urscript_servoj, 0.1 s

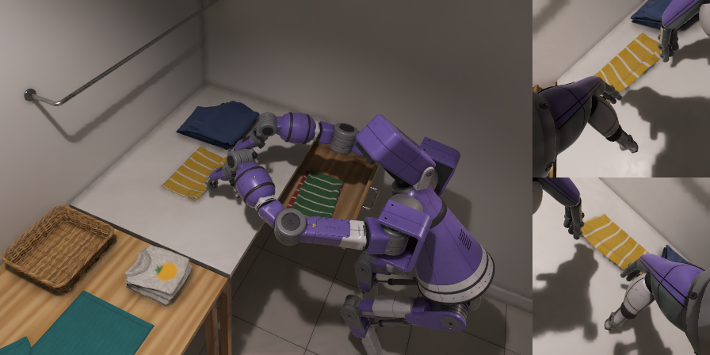R joints 130 -5 -79 28 73 -71 21, 725 33 888, -14 -2 -99, 96 23 -14, 90, tips 15 -6 124, 21 99 125, 3 100 125, -13 100 122. L joints 123 32 -71 63 67 -78 27, 709 199 888, -14 -2 -99, -99 4 14, 90, tips 15 6 124, 21 -99 126, 4 -100 126, -13 -100 122. Torso joints 266. Base. Camera 55 1120 2032, 34 -64 -69, -86 -51 5
servoj([2.2631, -0.0927, -1.3735, 0.4923, 1.2697, -1.2352, 0.3666]) # right
rq_move(16) # right
set_thumb([0.015, -0.006, 0.124]) # right
set_index([0.021, 0.099, 0.125]) # right
set_middle([0.003, 0.100, 0.125]) # right
set_ring([-0.013, 0.100, 0.122]) # right
servoj([2.1495, 0.5538, -1.2369, 1.0937, 1.1758, -1.3564, 0.4742]) # left
rq_move(15) # left
set_thumb([0.015, 0.006, 0.124]) # left
set_index([0.021, -0.099, 0.126]) # left
set_middle([0.004, -0.100, 0.126]) # left
set_ring([-0.013, -0.100, 0.122]) # left
set_torso([0.266])
set_base([0.000, 0.000, 0.0000])

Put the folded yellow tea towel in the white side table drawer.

servoj([2.2634, -0.0950, -1.3728, 0.4878, 1.2709, -1.2359, 0.3641]) # right
rq_move(15) # right
set_middle([0.004, 0.100, 0.125]) # right
servoj([2.1498, 0.5525, -1.2368, 1.0912, 1.1770, -1.3572, 0.4725]) # left
set_base([0.051, 0.000, -0.0002])
